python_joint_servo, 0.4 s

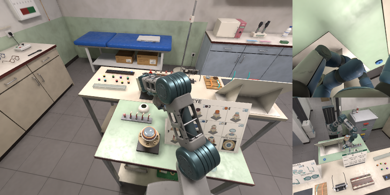R joints -9 -29 37 91 44 59 80, 592 134 84, 3 -43 -90, 20 -88 42, 17, tips 0 15 139, 126 0 136, 0 50 158, 24 0 99. Torso joints 576. Base. Camera 21 177 733, 71 12 -69, 17 -99 0
arm.servo_j([-0.161, -0.508, 0.645, 1.592, 0.763, 1.034, 1.390])
arm.gripper.move(0.017)
arm.move_thumb(0.000, 0.015, 0.139)
arm.move_index(0.126, 0.000, 0.136)
arm.move_middle(0.000, 0.050, 0.158)
arm.move_ring(0.024, 0.000, 0.099)
torso.move(0.576)
base.move(0.000, 0.000, 0.000)

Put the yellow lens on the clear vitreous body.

arm.servo_j([-0.238, -0.675, 0.418, 1.830, 0.744, 1.017, 1.427])
arm.gripper.move(0.002)
arm.move_thumb(0.000, 0.015, 0.138)
arm.move_middle(0.000, 0.043, 0.157)
